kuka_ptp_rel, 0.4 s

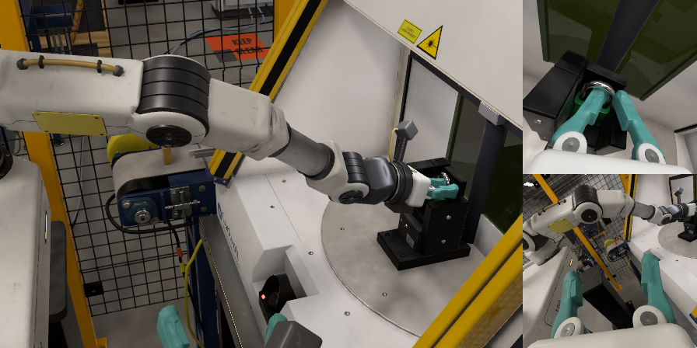R joints 119 114 86 132 150 -71 -63, 315 -193 1322, 17 98 -7, 96 -18 -21, 72. L joints -19 87 -34 54 13 -25 -145, 760 161 1136, 95 4 -31, 9 -99 14, 8. Torso joints 944. Camera 256 -506 1677, 23 80 -55, 96 -28 0

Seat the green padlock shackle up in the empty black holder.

R: PTP_REL {A1 0.08, A2 0.00, A3 -0.02, A4 0.05, A5 0.01, A6 -0.03, A7 -0.02}
L: PTP_REL {A1 -0.07, A2 0.06, A3 -0.03, A4 -0.06, A5 0.10, A6 0.13, A7 -0.06}
L: GRIP(23.0)
